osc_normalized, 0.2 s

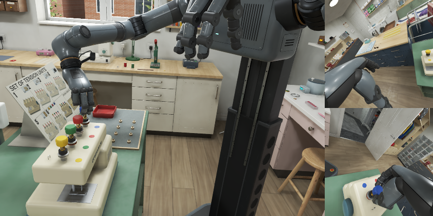R 577 -227 251, 2 0 -100, 7 100 0, 22, tips 17 26 123, 25 65 125, 6 63 124, -13 42 57. L 549 259 541, 0 0 -100, -100 0 0, 96, tips 17 13 122, 29 -106 123, 6 -107 125, -18 -107 121. Camera 858 514 597, -59 -70 -40, -78 62 6

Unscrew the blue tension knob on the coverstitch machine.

[-0.003, -0.003, -0.004, 0.000, -0.001, 0.663, 0.86, 0.001, -0.010, 0.006, 0.000, 0.012, 0.005, 0.000, 0.000, 0.000, -0.001, 0.011, -0.009, 0.000, 0.000, 0.000, 0.000, 0.000, 0.000, -1.00, 0.000, 0.000, 0.000, 0.000, 0.000, 0.000, 0.000, 0.000, 0.000, 0.000, 0.000, 0.000]
